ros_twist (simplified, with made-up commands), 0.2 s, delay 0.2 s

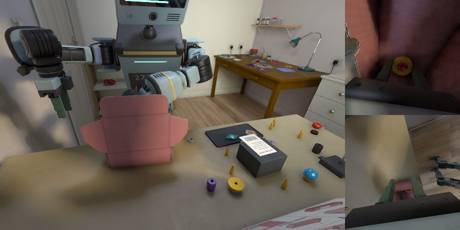R 562 -285 210, 0 1 -100, -100 -6 0, 40. L 549 -107 27, 1 -22 -97, 100 7 -1, 50. Base. Camera 1083 19 476, -86 10 -49, 10 99 2

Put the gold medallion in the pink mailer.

right_twist: {linear: {x: 0.000, y: 0.000, z: 0.000}, angular: {x: 0.00, y: 0.00, z: 0.00}}
right_gripper: {position: 0.040}
left_twist: {linear: {x: 0.000, y: 0.000, z: 0.000}, angular: {x: 0.00, y: 0.00, z: 0.00}}
left_gripper: {position: 0.040}
cmd_vel: {linear: {x: 0.000, y: 0.000}, angular: {z: 0.00}}
